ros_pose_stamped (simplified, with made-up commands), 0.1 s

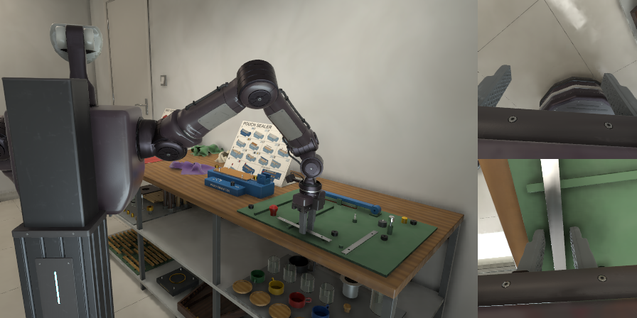R 104 -646 787, 1 1 -100, 61 -79 0, 30. L 554 185 648, 0 0 -100, 0 -100 0, 110. Base. Camera -820 -362 1237, 97 -6 -23, -6 -100 2
right_pose: {position: {x: 0.1038, y: -0.6459, z: 0.7870}, orientation: {x: -0.946, y: -0.325, z: -0.007, w: 0.003}}
right_gripper: {position: 0.0301}
left_pose: {position: {x: 0.5537, y: 0.1848, z: 0.6483}, orientation: {x: -1.000, y: 0.000, z: 0.001, w: 0.001}}
left_gripper: {position: 0.1100}
base: {forward: 0.0000, left: 0.0000, turn_left: 0.000}

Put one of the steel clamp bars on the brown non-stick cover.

right_pose: {position: {x: 0.1039, y: -0.6456, z: 0.7870}, orientation: {x: -0.946, y: -0.325, z: -0.007, w: 0.002}}
right_gripper: {position: 0.0241}
left_pose: {position: {x: 0.5538, y: 0.1850, z: 0.6482}, orientation: {x: -1.000, y: 0.000, z: 0.002, w: 0.001}}
base: {forward: 0.0001, left: 0.0001, turn_left: 0.000}
